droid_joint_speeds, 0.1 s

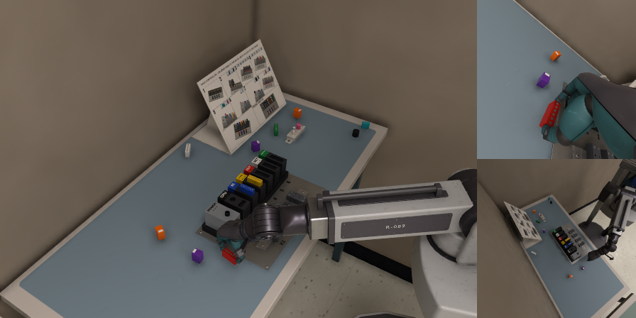R joints -15 82 23 -29 -57 53, 637 91 72, 0 0 -100, 89 -46 0, 24, tips 15 14 122, 15 74 123, 7 32 70, -8 28 65, -17 31 57. Torso joints 698. Base. Camera 422 902 1142, 18 -74 -65, -97 -25 1

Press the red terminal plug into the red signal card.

[0.01, 0.06, -0.005, 0.02, -0.05, -0.04, 0.91, 0.000, 0.000, 0.000, 0.000, 0.000, 0.000, 0.000, 0.000, 0.000, 0.000, 0.000, 0.000, 0.000, 0.000, 0.000, 0.001, 0.000, 0.000, 0.00]
